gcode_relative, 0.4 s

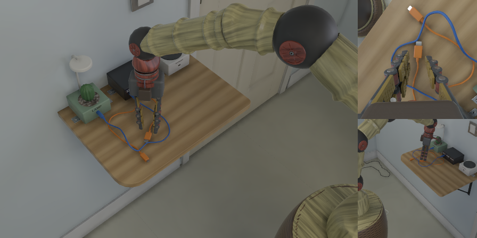R 605 279 50, -10 7 -99, 59 81 0, 31. Camera -46 592 932, 54 -35 -77, -52 -85 2

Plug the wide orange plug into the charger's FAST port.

G91 G1 X-1.0 Y0.7 Z-4.9 A-0.2 B0.2 C-2.4 S30.8
